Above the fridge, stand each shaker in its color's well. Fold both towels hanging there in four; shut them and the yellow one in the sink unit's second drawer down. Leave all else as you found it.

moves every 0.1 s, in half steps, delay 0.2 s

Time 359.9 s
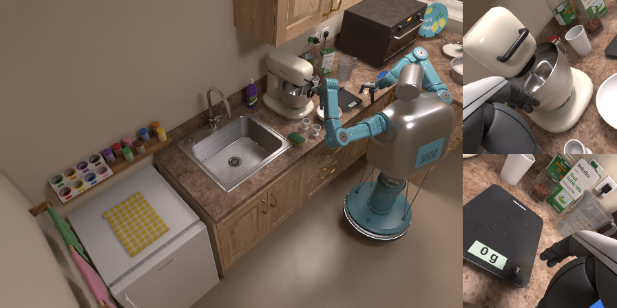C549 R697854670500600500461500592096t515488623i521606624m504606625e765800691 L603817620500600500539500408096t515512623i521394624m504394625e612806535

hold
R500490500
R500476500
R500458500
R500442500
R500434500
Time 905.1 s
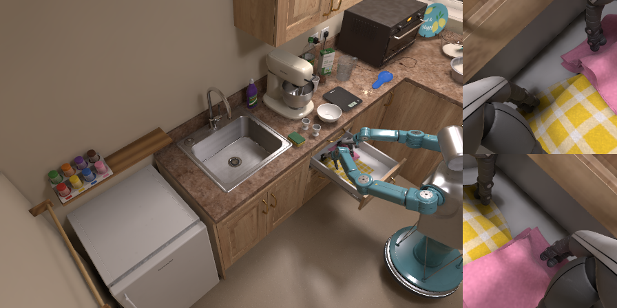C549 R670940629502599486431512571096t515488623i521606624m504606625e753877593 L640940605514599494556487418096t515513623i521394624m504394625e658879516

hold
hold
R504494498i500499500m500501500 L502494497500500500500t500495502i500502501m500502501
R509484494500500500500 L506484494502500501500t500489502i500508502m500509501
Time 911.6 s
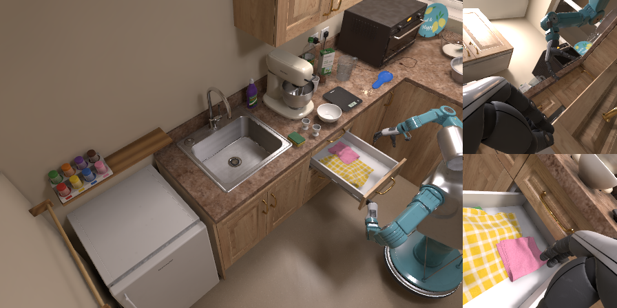C549 R714890600501600499413502550096t515488623i521605624m504606625e800857620 L674919509512564576489577437000t514459623i521449625m504451625e655847423

L543516533504500498500
L530512524503500499500
L518506516
L509502508
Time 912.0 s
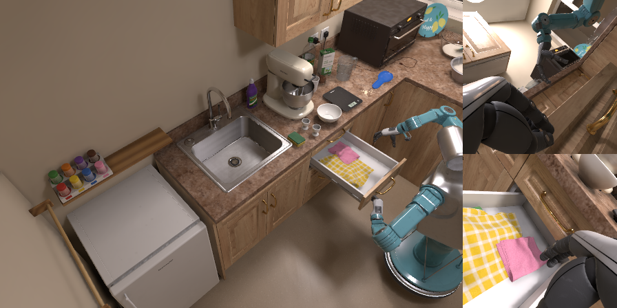C549 R714890600501600499413502550096t515488623i521605624m504606625e800857620 L685923517512562577490578439000t514459623i521449625m504451625e654859424

hold
hold
hold
L494500506499500497500
L489500514
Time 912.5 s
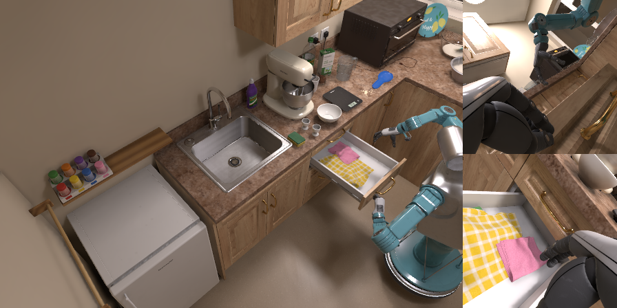C549 R714890600501600499413502550096t515488623i521605624m504606625e800857620 L687924520512562578489579439000t514459623i521449625m504451625e653863425

L485500519
L485500519500498500500
L485500519500496500500
L485502519500496500500
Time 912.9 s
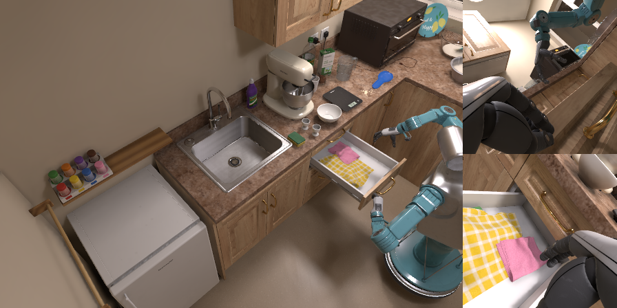C549 R714890600501600499413502550096t515488623i521605624m504606625e800857620 L685924522513562578490579439000t514459623i521449625m504451625e653864425

L481500521502496501500
L479502525502494501500
L478502526501494498500
L477500528501494498500
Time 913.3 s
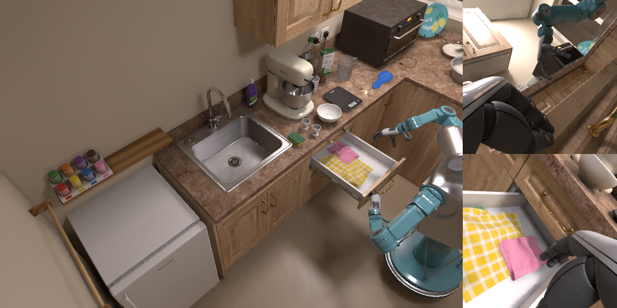C549 R714890600501600499413501550096t515488623i521605624m504606625e800857620 L682924526511561578492579439000t515459623i521449625m504452624e653866426

L473500530500492500500
L471500534500492500500
L469500537502492501500
L468502539502490501500
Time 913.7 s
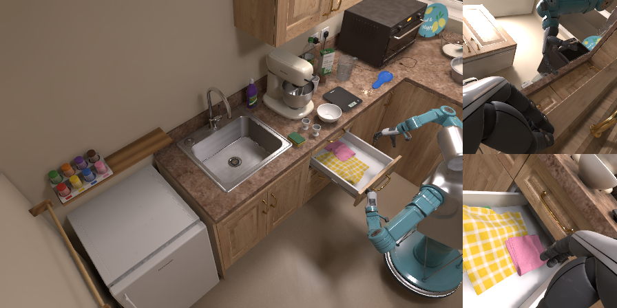C549 R714890600501600499413502550096t515488623i521605624m504606625e800857620 L678924532508561579495580440000t515459623i521449625m504452624e652869428

L468502539500490500500
L469500537500490500500
L469500537502490501500
L468500539503492499500
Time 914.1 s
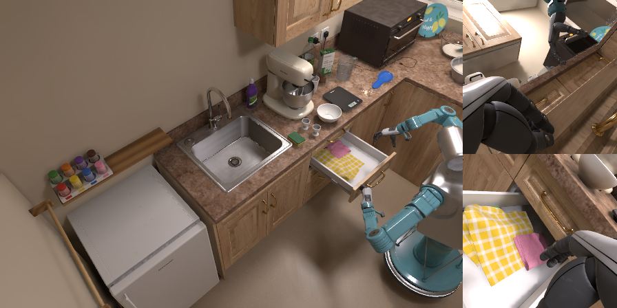C549 R714890600501600499413502550096t515488623i521605624m504606625e800857620 L672924539503560580498580440000t515459623i521449625m504452624e651874431

L468500539501492498500
L468500539500490500500
L468500539502490501500
L468500539502490501500
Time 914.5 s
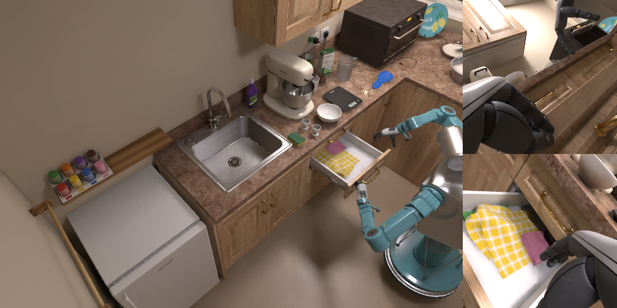C549 R714890600501600499413502550096t515488623i521605624m504606625e800857620 L666924547498559581502581441000t515459623i521449625m504453624e651879435

L468500539502490501500m500498501
L468500539502492501500
L468500539500492500500
L468500539500490500500
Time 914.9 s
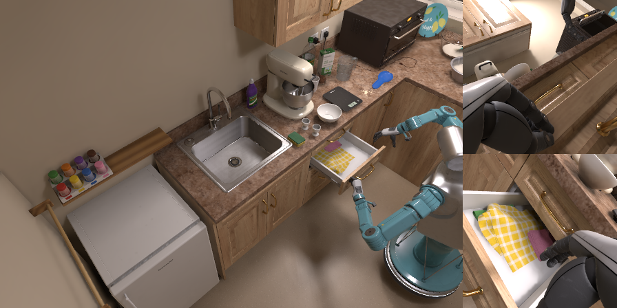C549 R714890600501600499413502550096t515488623i521605624m504606625e800857620 L660924555492558581506581442000t515459624i521449625m504453624e651885439

L471500538503490499500
L471500538502492501500e498518532
L468500539502492501500e497514534
L468500539502490501500
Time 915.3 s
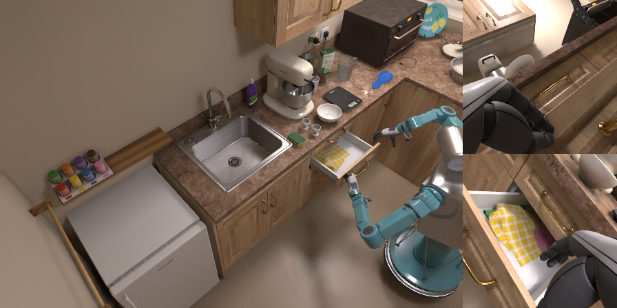C549 R714890600501600499413502550096t515488623i521605624m504606625e800857620 L654924563488558581510582443000t515459624i521449625m504453624e651890444

L470500540500490500500
L470500540500492500500
L468500539502492501500
L468500539502490501500
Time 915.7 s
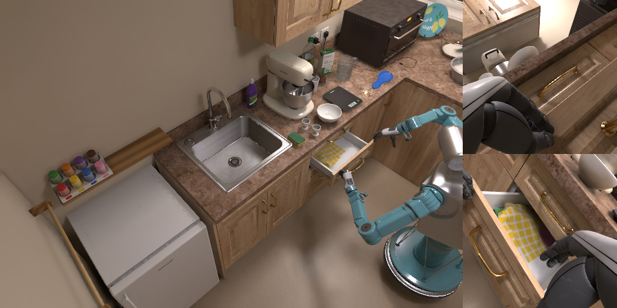C549 R714890600501600499413502550096t515488623i521605624m504606625e800857620 L648924571482557580513582445000t515459624i521449625m504453624e651894451

L470500540500490500500
L470500540500492500500
L471500538502492501500
L473500535502492501500
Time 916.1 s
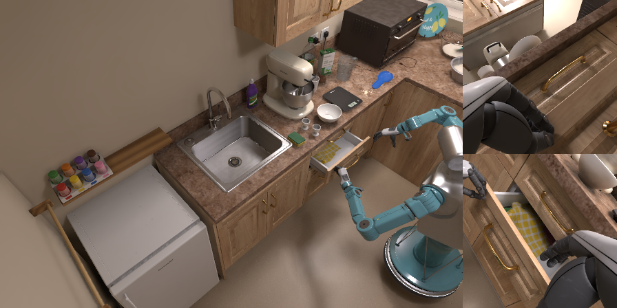C549 R714890600501600499413502550096t515488623i521605624m504606625e800857620 L641924579477556579516583446000t515459624i521449625m504453624e651897459

L474500533500492500500
L475500531500492500500
L476500530502494501500
L477500528502494501500
